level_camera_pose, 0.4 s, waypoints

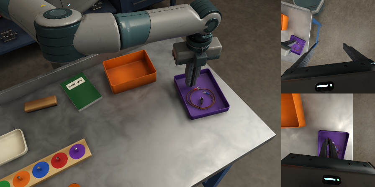R 136 653 513, 0 100 0, 98 0 17, 7. L 345 419 743, 0 100 0, 62 0 78, 128. Base. Camera 686, -4 81 58, 100 5 0
R534663378500600500598500517007 L586605436500600500562500578128 B500500500

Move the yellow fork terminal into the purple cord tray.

R534667378500600500598500517000
